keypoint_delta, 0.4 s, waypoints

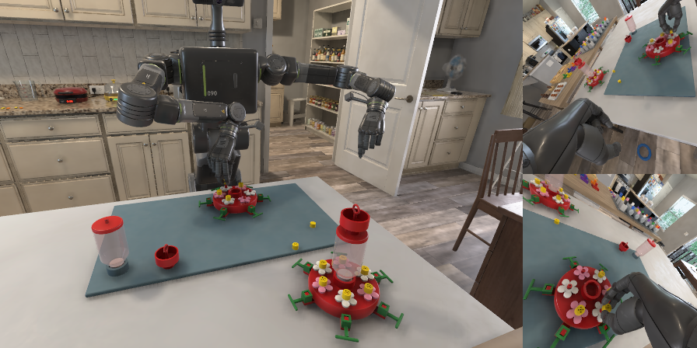R -109 378 834, 1 100 0, -29 0 -96, 8, tips 15 35 124, 24 57 125, 6 59 125, -10 43 58, -22 41 52. L 350 298 898, -1 100 0, 46 1 89, 16, tips 15 -25 125, 15 -69 125, 6 -43 74, -10 -41 65, -22 -39 60. Base. Camera 462, 1 39 92, 100 -2 0

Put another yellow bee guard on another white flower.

R501504500497500492501500506t499506498i499497499m500496498r500500500l500500500 L500500500498500496502500504t500500500i499500500m500500500r500500500l501500499 B500500500
